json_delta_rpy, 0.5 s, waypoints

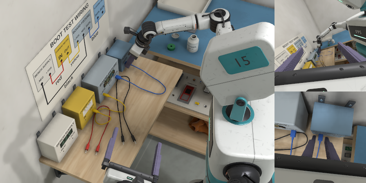R 503 -534 47, 37 -12 -92, -32 -95 0, 33. L 379 145 402, -5 -100 -7, -95 7 -32, 128. Camera 279 835 1427, 9 -65 -75, -99 -12 -1

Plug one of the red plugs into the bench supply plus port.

{"right": {"position": {"x": -5.3, "y": 40.7, "z": 36.2}, "rotation": {"roll": -0.9, "pitch": 0.6, "yaw": 8.5}}, "left": {"position": {"x": 0.0, "y": 0.2, "z": 0.1}}}
